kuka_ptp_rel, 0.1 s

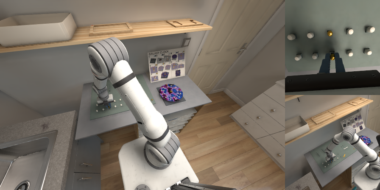R joints -27 35 112 1 32 31, 503 224 41, 1 1 -100, -9 -100 -1, 12. Torso joints 578. Base. Head -21 50. Camera -4 122 705, 60 -23 -76, -36 -93 0

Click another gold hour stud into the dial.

PTP_REL {A1 1.16, A2 -1.65, A3 1.52, A4 0.02, A5 0.11, A6 -1.17}
GRIP(0.0)
